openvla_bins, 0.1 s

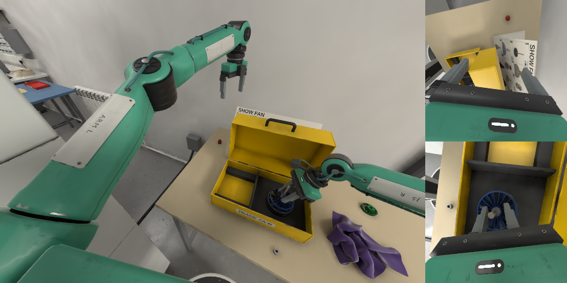R 279 211 557, -47 64 61, 11 -64 76, 32. L 88 -221 633, 0 77 64, 73 -44 53, 110. Base. Camera 628, 0 -77 -64

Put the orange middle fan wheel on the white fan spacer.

131 125 125 128 128 128 74 128 128 128 128 128 128 255 128 128 128
